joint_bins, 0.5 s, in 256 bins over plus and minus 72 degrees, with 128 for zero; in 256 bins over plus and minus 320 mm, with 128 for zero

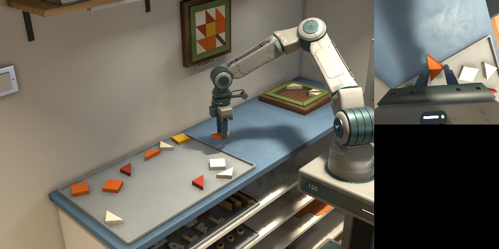R joints -54 -55 -111 106 -58 64 -7, 157 -483 80, 1 1 -100, 45 89 1, 38. Torso joints 443. Base. Camera 1331 624 918, -60 -67 -44, -73 68 -5

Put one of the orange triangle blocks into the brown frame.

148 124 124 114 129 132 109 76 128 128 128 128
